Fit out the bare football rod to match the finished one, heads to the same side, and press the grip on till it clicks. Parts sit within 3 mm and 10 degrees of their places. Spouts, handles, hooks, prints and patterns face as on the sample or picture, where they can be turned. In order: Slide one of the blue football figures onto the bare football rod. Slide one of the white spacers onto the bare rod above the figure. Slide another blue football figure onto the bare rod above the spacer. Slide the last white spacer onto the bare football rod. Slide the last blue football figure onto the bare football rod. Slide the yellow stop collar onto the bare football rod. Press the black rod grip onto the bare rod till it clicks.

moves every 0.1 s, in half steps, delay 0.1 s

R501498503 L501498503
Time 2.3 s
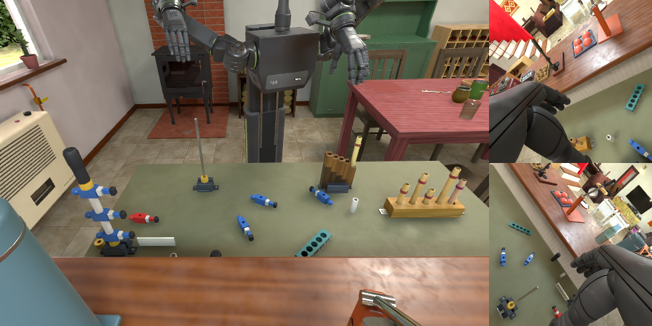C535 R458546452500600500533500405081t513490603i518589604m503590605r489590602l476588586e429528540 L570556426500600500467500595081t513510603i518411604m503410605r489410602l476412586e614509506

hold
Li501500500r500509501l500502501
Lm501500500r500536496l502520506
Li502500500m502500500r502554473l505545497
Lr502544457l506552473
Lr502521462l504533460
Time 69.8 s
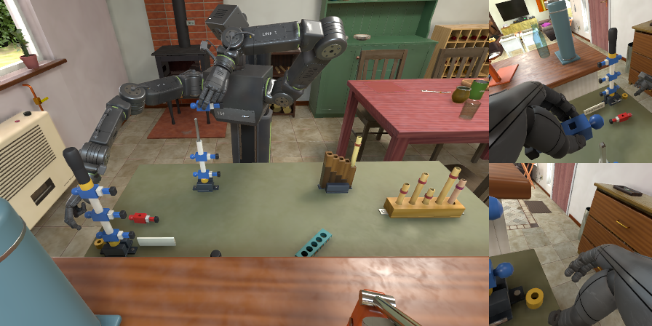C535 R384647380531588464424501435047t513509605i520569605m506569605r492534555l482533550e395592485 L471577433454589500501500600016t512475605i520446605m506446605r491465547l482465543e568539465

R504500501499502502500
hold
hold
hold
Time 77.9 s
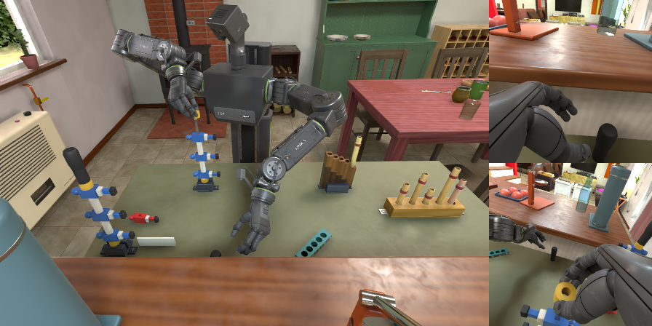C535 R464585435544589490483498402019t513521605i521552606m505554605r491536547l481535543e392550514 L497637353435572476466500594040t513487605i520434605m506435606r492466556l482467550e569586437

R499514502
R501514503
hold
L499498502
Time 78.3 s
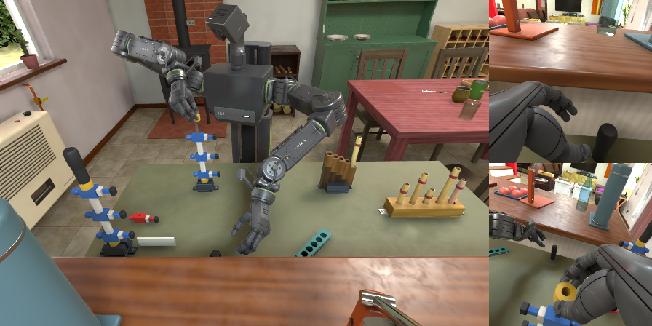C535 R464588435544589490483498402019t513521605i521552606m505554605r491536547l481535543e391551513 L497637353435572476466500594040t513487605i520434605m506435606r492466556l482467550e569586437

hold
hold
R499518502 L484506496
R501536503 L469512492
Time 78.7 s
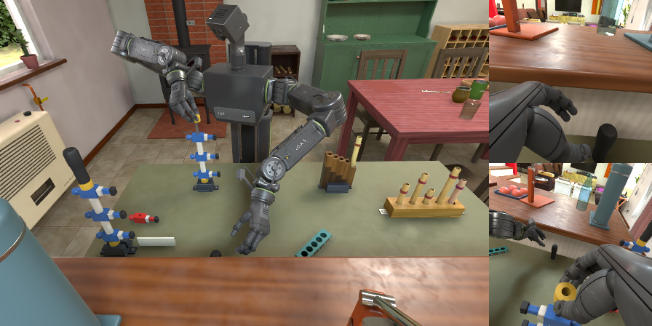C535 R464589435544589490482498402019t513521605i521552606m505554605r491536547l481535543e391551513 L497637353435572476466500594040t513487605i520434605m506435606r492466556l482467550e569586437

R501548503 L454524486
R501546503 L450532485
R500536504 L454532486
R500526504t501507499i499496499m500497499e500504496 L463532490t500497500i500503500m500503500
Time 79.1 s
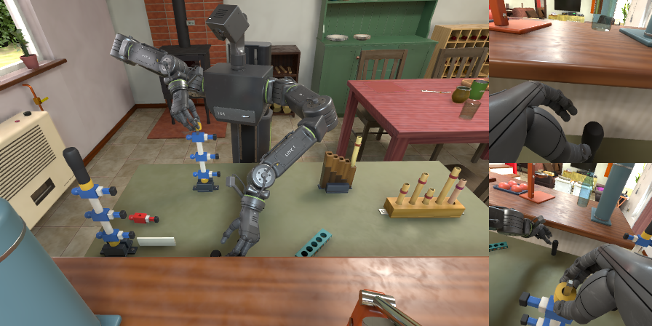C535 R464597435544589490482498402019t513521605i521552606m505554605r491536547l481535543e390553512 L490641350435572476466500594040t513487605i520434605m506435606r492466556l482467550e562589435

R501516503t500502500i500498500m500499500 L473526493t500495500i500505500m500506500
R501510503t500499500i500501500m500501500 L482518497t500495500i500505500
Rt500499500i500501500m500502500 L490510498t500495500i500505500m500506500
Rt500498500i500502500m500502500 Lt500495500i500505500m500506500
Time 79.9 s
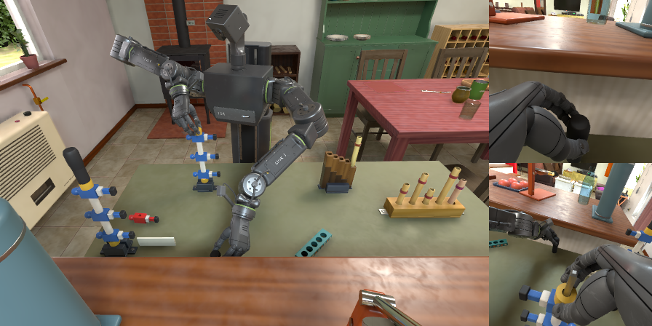C535 R464600435544589490483498402032t512516605i521560606m505561605r491536548l481535544e390553511 L484646348435572476466500594026t513482605i520444606m506444606r492466556l482467550e555593433

Rt500498500r500497504l501498505 Lt501486497i499503499m499506498r500500497l500500498
Rr500498504 Lt501486497i499505499m499506498
Rr500499504l500500502 Li499506499m499507498l501500498
Rl500500501 Lr500500498l501500498
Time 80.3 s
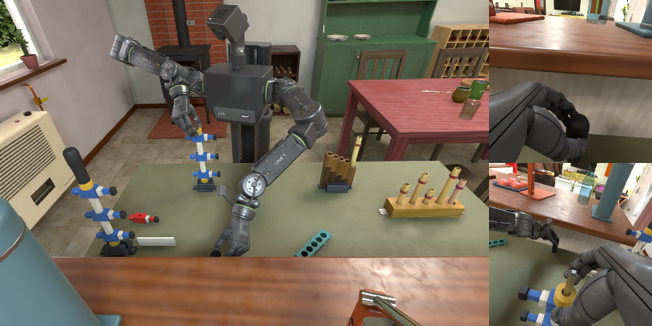C535 R463600435544589490483498402039t512513605i520565605m505565605r491534553l482533548e390553511 L484646348435572476466500594023t513479605i520443606m505444606r492466553l482467548e555593433

Rl500500501 Lr500500498
R499496504r500500501 L500496504t501486496i499507498m500508497r500500498l500500498
R484480507 L501476509500502500500t501485496r500500498l500500498
R470460512l501500501 L500450515500506500500t501484496r500500498e511466504
R451436521 L498420532500510500500r500500498l500499498e526446510
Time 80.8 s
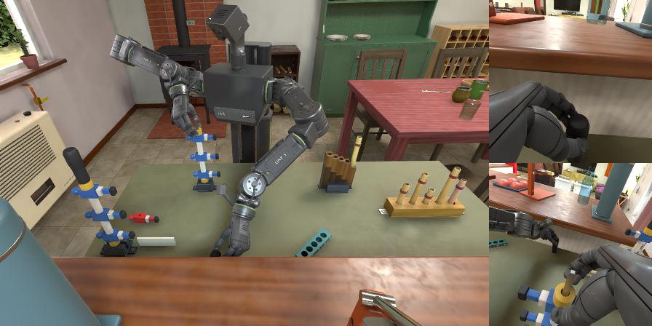C535 R462598436544589490483498402039t512513605i520565605m505565605r491534555l482533549e389554514 L485644348435572477466500594023t513479605i519443605m505444606r492466550l482467545e556591434

R443420535 L496400552501514498500r500499498e540434518
R460424562 L495392571501516498500e549430524
R490440584 L495390584501518498500
R527468599 L494394592500518500500
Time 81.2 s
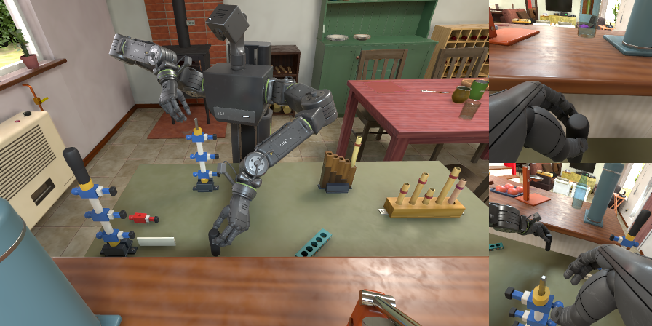C535 R454586443544589490482498402039t512514605i520565605m505565605r492534555l482533550e384554525 L484628357433572482474500596023t513479605i519443605m505444606r492465548l482466543e564579437

R551490600e503480540 L494400597500518500500i500508498r500499499l500499499
R550498586e506480533 L492404600501518498500
R534494567e507484526 L494406603501520498500
R516494541 L491408604501520498500
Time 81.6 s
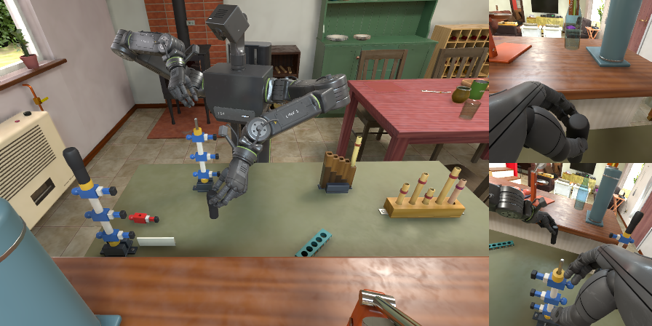C535 R460583457544589490482497402039t512513605i520565605m505565605r492534555l482533550e384552530 L483612372432572487482501598023t513479605i520443605m505444606r492465548l482465543e571572442

L489410608501518498500
R502498507 L489410610501518498500e529460535
L489412610501518498500e525460536
L488414611501518498500e521462534
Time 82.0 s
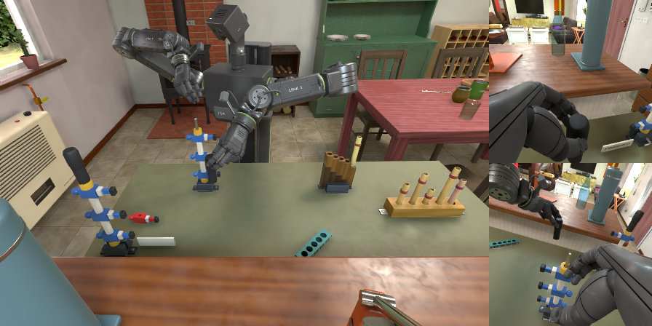C535 R462583462544589490482498402039t512514605i520565605m505565605r492534555l482533550e384551533 L481595393432573495494501600023t513479605i521444605m505444606r492465547l482465542e579563450

L486416611501518498500e515464532
L484416612503520499500e512466530
L481418613503520499500e506464528
L478422614501518498500e500464528
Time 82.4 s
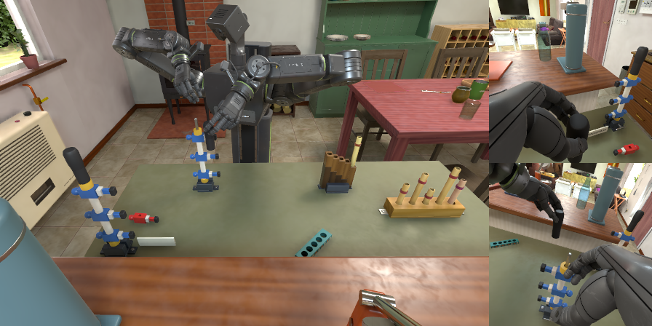C535 R462582462544589490483498402039t512514605i520565605m505565605r492534555l482533550e384551533 L479582409433574502503501600023t513479605i521444605m505444606r492465547l482465542e582559454

L473428612500518500500e490462524
R501500503 L466444596500516500500
L463462576500514500500
L472480545
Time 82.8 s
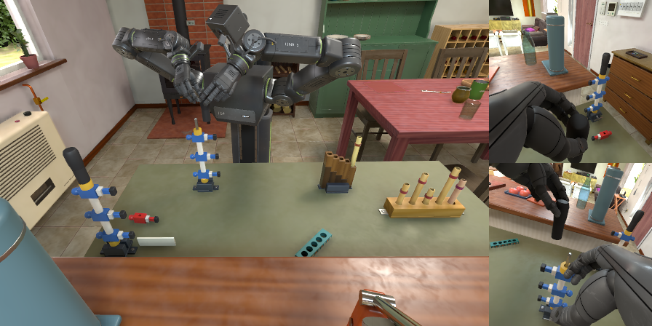C535 R462582462544589490483498402039t512514605i520565605m505565605r492534555l482533550e384551533 L473569430434574509514501599023t513479605i521444605m505444606r492465547l482465542e579551459

hold
L497496507
hold
hold
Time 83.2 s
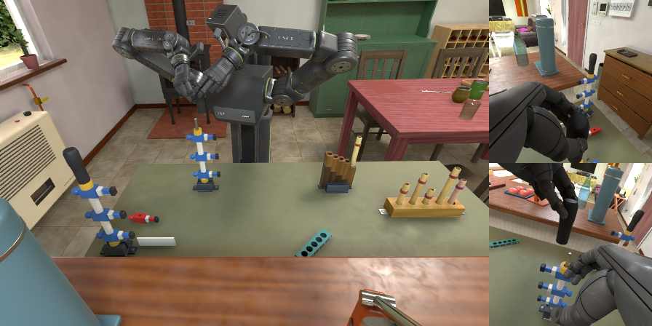C535 R462583462544589490483498402039t512514605i520565605m505565605r492534555l482533550e384551533 L471567434434574511517500599023t513479605i521444605m505444606r492465547l482465542e578550459

hold
hold
L488500504
L478502506
L470508510
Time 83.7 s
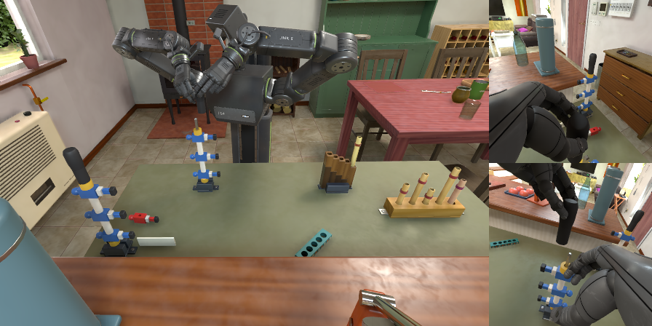C535 R462583462544589490483498402039t512514605i520565605m505565605r492534555l482533550e384551533 L470567434434574511517500599023t513479605i521444605m505444606r492465547l482465542e577549459

L470516510497500501500
L478520506
L488522504499500502500
L497518503
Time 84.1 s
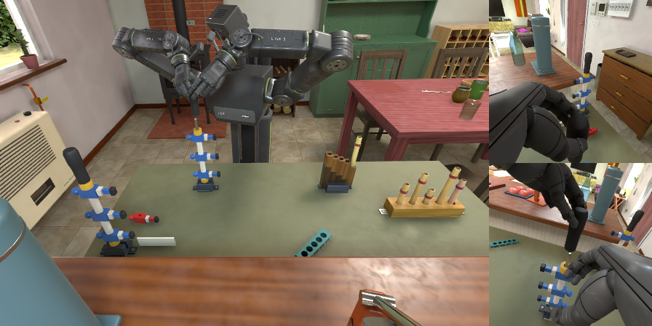C535 R462583462544589490483498402039t512514605i520565605m505565605r492534555l482533550e384551533 L465570435434574510517501599023t513479605i521444605m505444606r492465547l482465542e573548457

L501516503e500500500
L503514503
L501514503
L501514503
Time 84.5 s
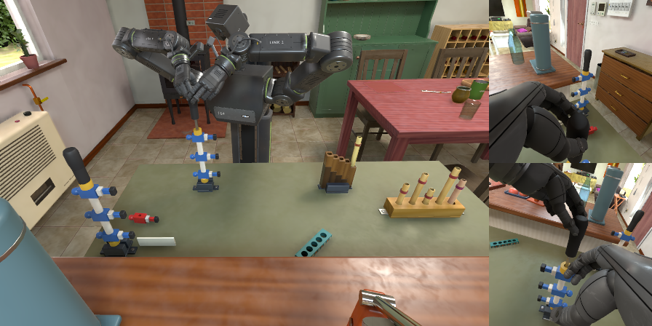C535 R462583462544589490483498402039t512514605i520565605m505565605r492534555l482533550e384551533 L465573435433574511517501599023t513479605i521444605m505444606r492465547l482465542e574548457

L502514501
hold
hold
hold
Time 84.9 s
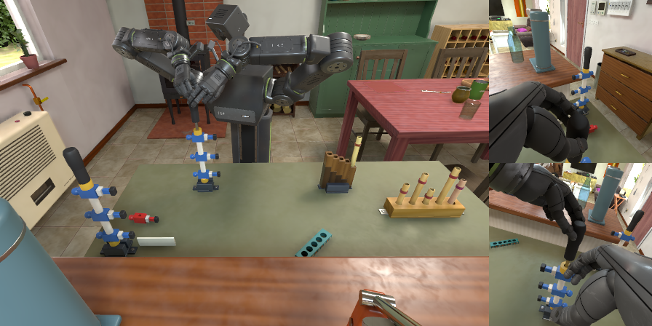C535 R462583462544589490483498402039t512514605i520565605m505565605r492534555l482533550e384551533 L465575435433574511517501599023t513479605i521443605m505444606r492465547l482465542e574549457

Li498508497r499499499
hold
L501500503t502481494i498510497m500509496
L501506503t504470488i498515495m500514494r500500501l500500501
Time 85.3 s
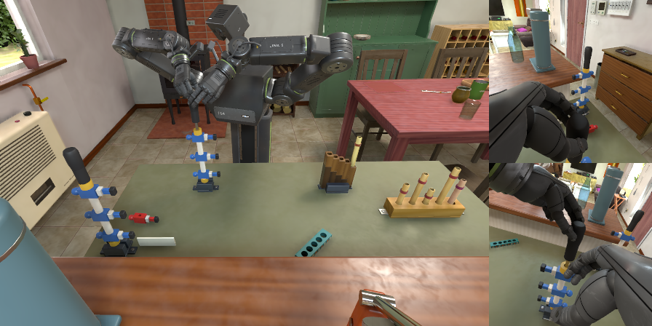C535 R462583462544589490483498402039t512514605i520565605m505565605r492534555l482533550e384551533 L465575435433574511517501599023t513479605i520444605m505445605r491464547l482465542e574549457

L501514503t504466485i498518494m500517493
L499524502t504465485
L499530502i498519493r500500499
L499530502m498517492
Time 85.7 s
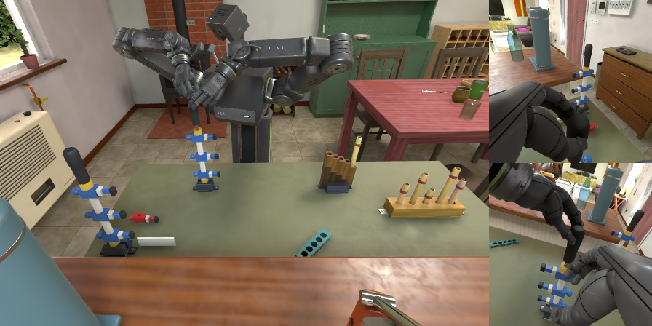C535 R462583462544589490483498402039t512514605i520565605m505565605r492534555l482533550e384551533 L465579435433574511517501599022t513479605i520444605m507445605r491464548l481465543e574550456

L499526502
L495522502
L492522503
L490526504e489498496
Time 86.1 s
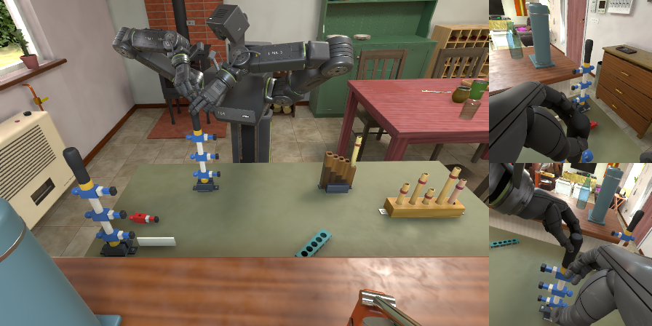C535 R462582462544589490483498402039t512514605i520565605m505565605r492534555l482533550e384551533 L465582435433574511517501599021t513479605i521445605m508445605r491464547l481465543e574551455

L488532504
L488532504t502465484i496517494m497518492l500500499
hold
hold
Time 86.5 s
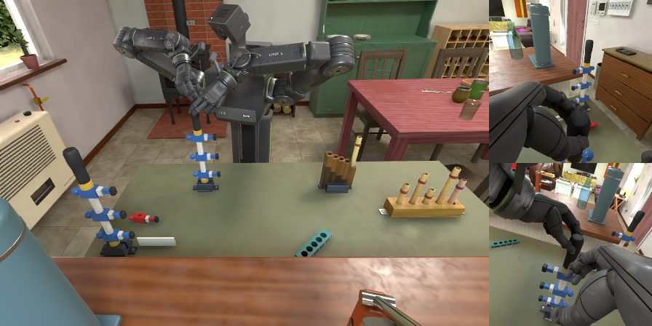C535 R463582463544589490483498402039t512514605i520565605m505565605r492534555l482533550e384551532 L465583435432573510517502599021t516478604i522444605m509444605r491464547l481465543e573551455

L484526502
hold
L486524503
L491510501
L497496501
L497492501
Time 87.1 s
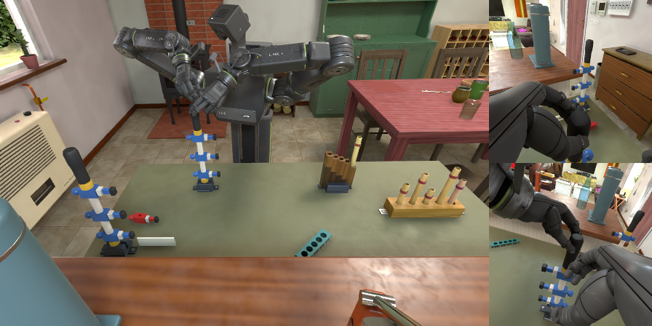C535 R462583462544589490482498402039t512514605i520565605m505565605r492534555l482533550e384551533 L465583435433573510517502599022t515478604i521444605m509444605r491464547l481465542e574551455

L497492501
hold
hold
L499494502
hold
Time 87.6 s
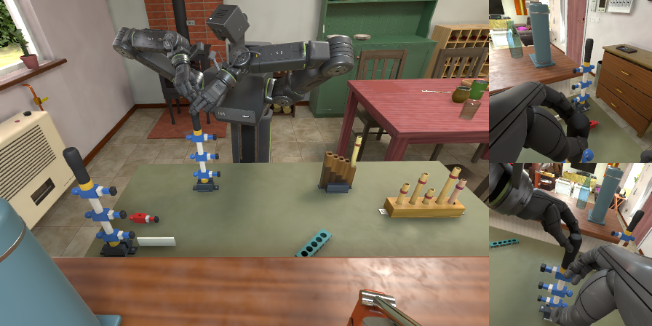C535 R462582462544589490482498402039t512514605i520565605m505565605r492534555l482533550e384551533 L465582435433574511517501599022t514478604i520444605m508445605r491464547l481465542e574551455

Lt504465484i497517494m496517492
Lt503473490i498513496m497513495
L501496503t501490498i500504499m499505499
L504496501t501501500i501500500m502500500
L506496502t500501500i500499500m502499500
